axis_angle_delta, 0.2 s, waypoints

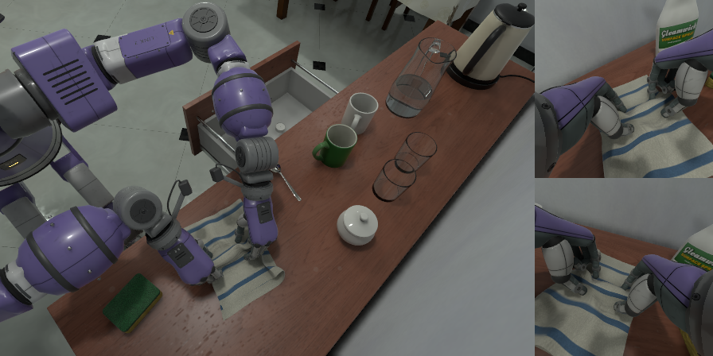R 547 195 856, 7 32 -95, 98 -19 0, 15, tips 15 25 124, 16 67 125, 7 44 73, -10 40 65. L 564 268 856, -9 -32 -94, -97 26 0, 16, tips 16 -25 124, 16 -68 126, 6 -44 72, -10 -41 65. Camera 728 101 1545, -32 41 -85, 70 71 8

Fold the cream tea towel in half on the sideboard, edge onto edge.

right position: 0.1 0.0 1.1; rotation: -0.87 0.22 -0.44 0.1; gripper: 3.0; thumb: 0.0 -0.9 0.0; index: -0.1 1.1 0.0; middle: 0.0 0.0 0.1; ring: 0.0 0.0 0.1
left position: 0.1 0.0 1.2; gripper: 2.9; thumb: 0.0 0.8 0.0; index: -0.1 -0.9 -0.1; middle: 0.0 0.0 0.3; ring: 0.0 0.0 0.0
